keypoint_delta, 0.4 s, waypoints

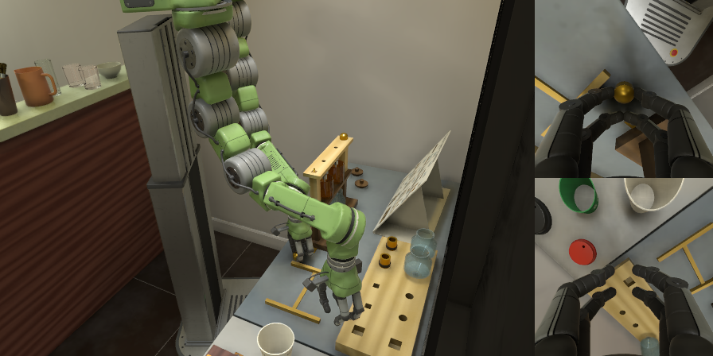R 121 747 633, 0 100 0, -44 0 90, 24, tips 19 -20 146, 18 20 147, -18 20 146, -18 -20 147. L 59 892 1004, 7 100 2, -29 0 96, 23, tips 19 19 146, 18 -19 146, -18 -6 141, -18 6 141. Base. Camera 878, -3 51 86, 100 6 0

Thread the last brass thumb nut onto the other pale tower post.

R500500500i500500500m500500500r500500500 L500494500504499486495499514t500485495i500520492m500505499r500495499 B500500500
